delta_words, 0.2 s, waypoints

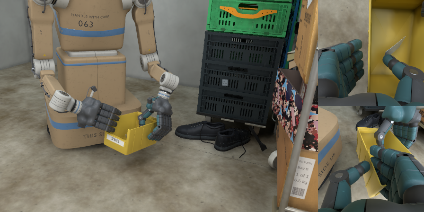R -187 594 1273, 76 49 43, 58 -22 -78, 0, tips 0 -15 178, 43 8 182, 14 8 182, -14 8 182, -43 8 182. L -9 651 1275, -30 89 -34, -82 -6 57, 50, tips 0 44 180, 43 -32 184, 14 -32 184, -14 -32 184, -43 -32 184. Camera 828, 2 37 93, 100 -5 0

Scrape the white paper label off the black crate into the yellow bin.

R up 1 tipright 1t500512497i500493497m500486492r500488493l500489494 L left 1 down 4 near 1 close 1t500500501i500500500m500500500r500499499l500500499
